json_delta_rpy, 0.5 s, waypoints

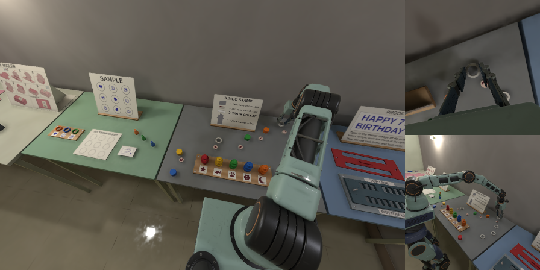R 712 -253 46, 20 -2 -98, -7 -100 0, 38. Base. Camera -8 149 772, 57 11 -81, 19 -98 0

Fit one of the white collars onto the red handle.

{"arm": {"position": {"x": -116.8, "y": 145.7, "z": 36.2}, "rotation": {"roll": -0.1, "pitch": 0.0, "yaw": 1.4}, "grip": 0.21}, "base": {"forward": -0.1, "left": 0.0, "turn_left": 0.0}}
